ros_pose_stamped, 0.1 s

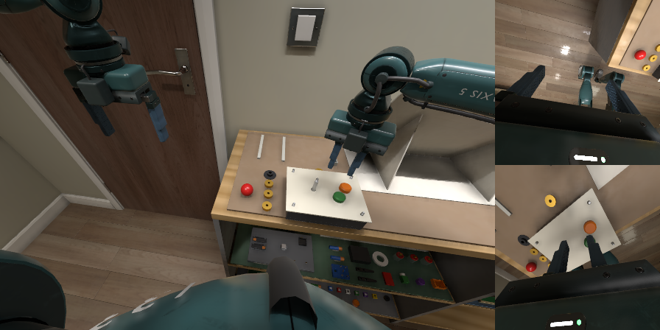R 461 -152 124, 0 0 -100, -39 -92 0, 33. L 393 288 217, 0 0 -100, 0 -100 0, 110. Base. Camera 110 13 436, 71 12 -69, 16 -99 0
right_pose: {position: {x: 0.4610, y: -0.1519, z: 0.1241}, orientation: {x: -0.980, y: 0.198, z: 0.002, w: 0.002}}
right_gripper: {position: 0.0332}
left_pose: {position: {x: 0.3932, y: 0.2883, z: 0.2175}, orientation: {x: -1.000, y: 0.000, z: -0.001, w: 0.000}}
left_gripper: {position: 0.1100}
base: {forward: 0.0000, left: 0.0000, turn_left: 0.000}

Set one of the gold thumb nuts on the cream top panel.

right_pose: {position: {x: 0.5147, y: -0.1414, z: 0.1059}, orientation: {x: -0.998, y: 0.068, z: 0.002, w: 0.001}}
left_pose: {position: {x: 0.3937, y: 0.2884, z: 0.2170}, orientation: {x: -1.000, y: 0.000, z: 0.000, w: 0.000}}
